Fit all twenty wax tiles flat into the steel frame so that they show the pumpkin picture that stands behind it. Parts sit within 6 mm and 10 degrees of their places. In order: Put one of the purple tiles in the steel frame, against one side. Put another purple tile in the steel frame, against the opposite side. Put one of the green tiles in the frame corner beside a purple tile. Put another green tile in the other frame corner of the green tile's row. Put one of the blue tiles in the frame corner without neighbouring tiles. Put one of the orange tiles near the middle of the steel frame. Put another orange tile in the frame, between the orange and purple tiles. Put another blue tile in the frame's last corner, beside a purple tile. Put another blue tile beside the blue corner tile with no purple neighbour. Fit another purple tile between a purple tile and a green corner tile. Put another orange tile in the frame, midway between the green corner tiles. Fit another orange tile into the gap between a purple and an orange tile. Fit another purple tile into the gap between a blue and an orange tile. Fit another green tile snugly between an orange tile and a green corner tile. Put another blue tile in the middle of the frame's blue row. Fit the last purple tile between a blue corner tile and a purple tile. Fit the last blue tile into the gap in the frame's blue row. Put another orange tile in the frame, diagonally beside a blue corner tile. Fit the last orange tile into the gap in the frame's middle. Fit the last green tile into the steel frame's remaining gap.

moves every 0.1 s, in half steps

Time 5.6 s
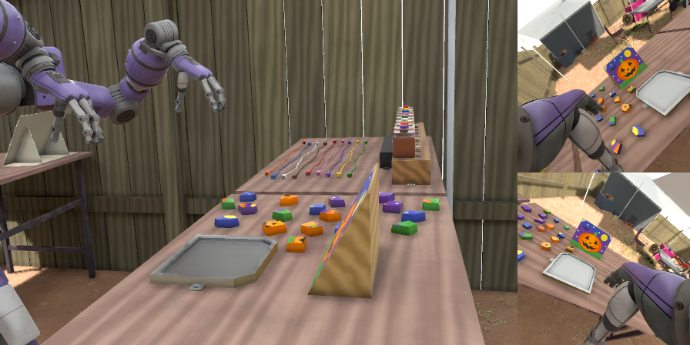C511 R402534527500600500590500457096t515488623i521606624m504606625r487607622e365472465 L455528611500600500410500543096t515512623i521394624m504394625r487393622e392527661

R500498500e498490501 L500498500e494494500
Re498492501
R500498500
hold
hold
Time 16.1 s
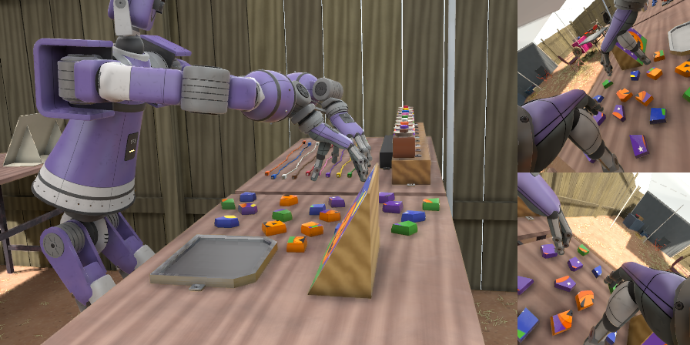C511 R544574585500600500599500486096t515488623i521606624m504606625r487607622e472514530 L557574630500600500453500588096t515512623i521394624m504394625r487393622e490525698

B520528507
B519526507
B516522506
B514520506
B511516504
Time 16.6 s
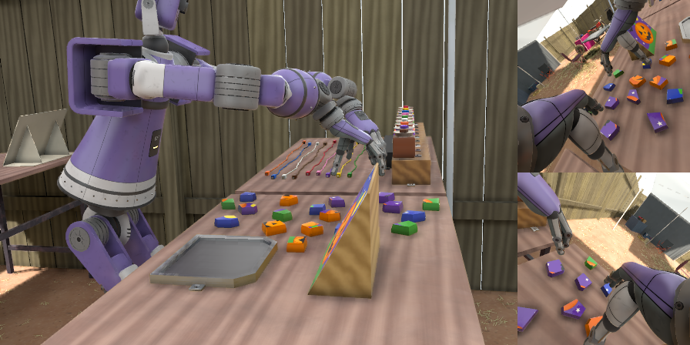C511 R557574598500600500599500488096t515488623i521606624m504606625r487607622e486514541 L569574643499600500451500587096t515512623i521394624m504394625r487393622e500525710

B509513503
B507509502
B504505502
hold
hold
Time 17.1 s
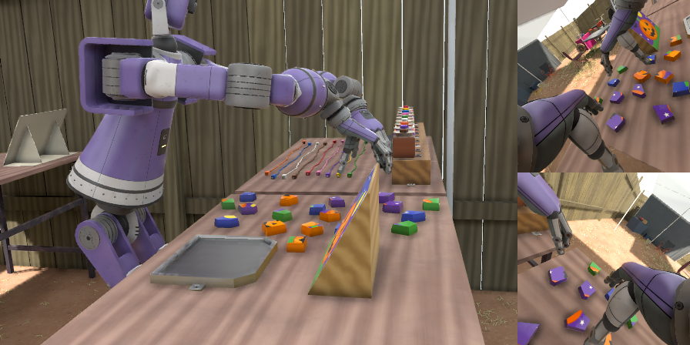C511 R562574602500600500599500489096t515488623i521606624m504606625r487607622e491514545 L573574647499600500450500587096t515512623i521394624m504394625r487393622e504525714

hold
Rm500497500
Ri498500500m500480498r500487501
Ri496500500m500453483r500460494
Ri495500500m502445459r502439468
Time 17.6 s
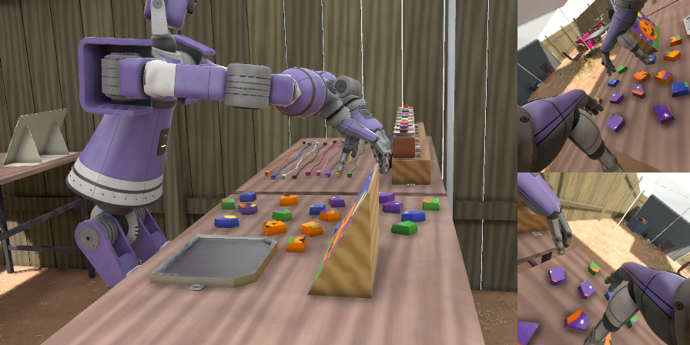C511 R561574602500600500599500489090t515488623i519606624m504582622r487589622e491514545 L572574647500600500450500587096t515512623i521394624m504394625r487393622e504525713

Rm503462454r503450451
Ri498500500m502485468r503477453
Rr501496475
hold
Rm500500499r500500498
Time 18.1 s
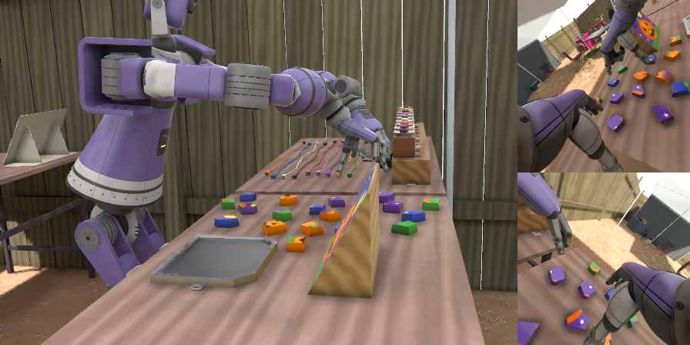C511 R561574602500600500599500489072t515488623i515606624m506543575r490540567e491514545 L572574647500600500450500587096t515512623i521394624m504394625r487393622e504525713

Lm500503500
Li498500500m500520498r500513502
Li496500500m500547483r501546492
Li495500500m502555459r502561468
Lm503538454r502549450
Li498500500m502515468r502521458
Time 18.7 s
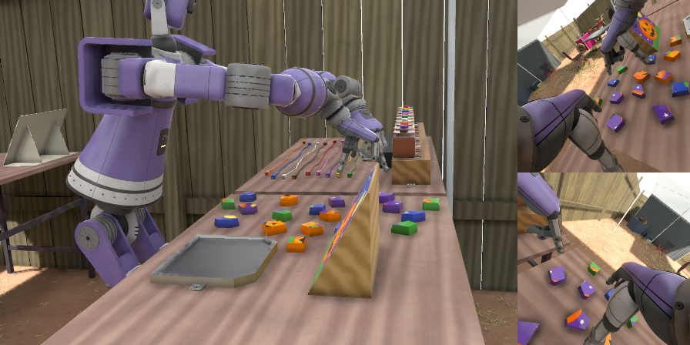C511 R561574602500600500599500489072t515488623i515606624m506544575r490540566e491514545 L572574647500600500450500587073t515512623i516395624m506454587r489456591e504525713

hold
Lr501501493
Rt500501500i500499500 Lm500500499r500499495
R500502500t500506502i500494502
R500506500t500512501i500489501
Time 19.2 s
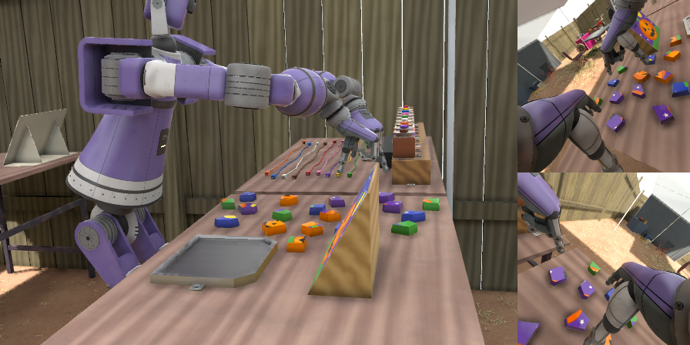C511 R561574602500600500599500489069t515490623i515604624m506544575r490540566e491514545 L572574647500600500450500587072t515512623i515394624m506457575r490460567e504525713

R500512500t500515501i500485501
R498514500i500488500
R498516500t500510500i500489500
R498518500t500512500i500488500
R498520500t500502500i500499500
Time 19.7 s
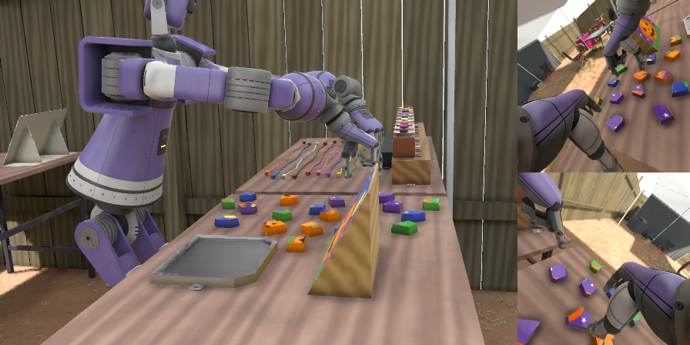C511 R561577602500600500599500489039t515509625i515582626m506544575r490540566e490516545 L572574647500600500450500587072t515512623i515394624m506457575r490460566e504525713

R498522500t500506500i500496500m500500499r500500499
R498524500t500501500i500497500m500500499
R498526500t500503500m499500500
R498526500t500503500i500497500m500500501
R498524500t500501500
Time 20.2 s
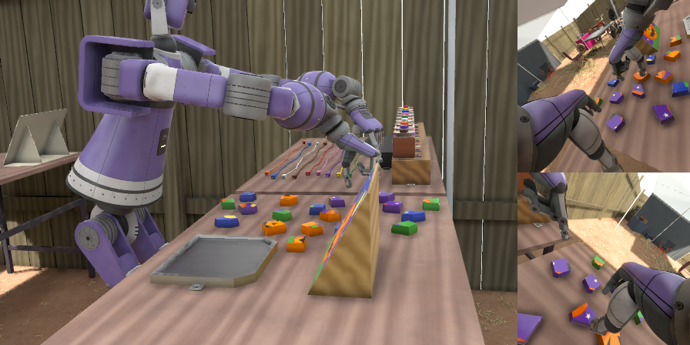C511 R560584602500600500599500489032t515514625i516578626m506543574r490540566e490520545 L572574647500600500450500587072t515512623i515394624m506457575r490460566e504525713

R498522500t500505499i500494499m500500499r500500499
R498522500t500502500i499500500m500500499r500500501
R498520500m501500500r500500501
R500518500m500500501e501504504
R500516500
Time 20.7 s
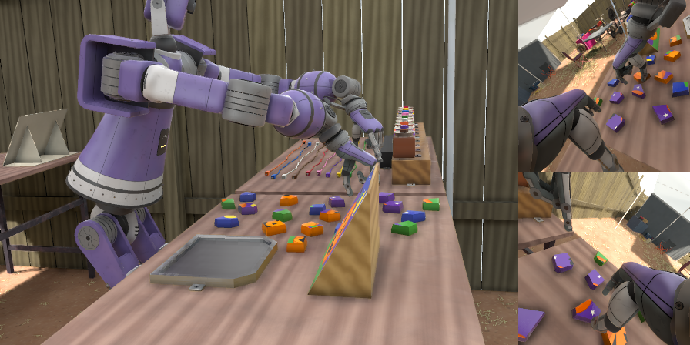C511 R560589601500600500599500489029t515516625i515577626m507543574r490540566e490523546 L572574647500600500450500587072t515512623i515394624m506457575r490460566e504525713

R500512500
R498512500
R498510500
R498510500
R500508500
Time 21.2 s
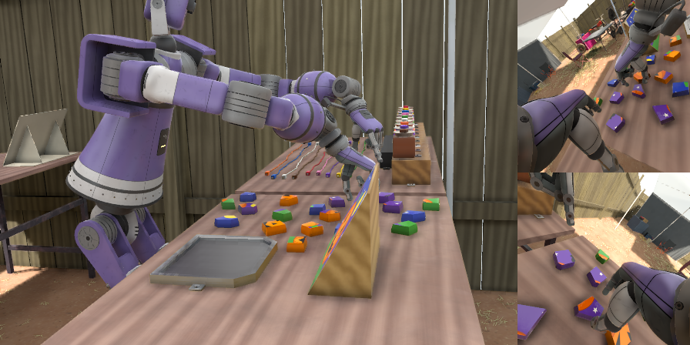C511 R560592601500600500599500489029t515516625i515577626m506543574r490540566e489524546 L572574647500600500450500587072t515512623i515394624m506457575r490460566e504525713

hold
hold
hold
R501508504
R500516508
R500524508
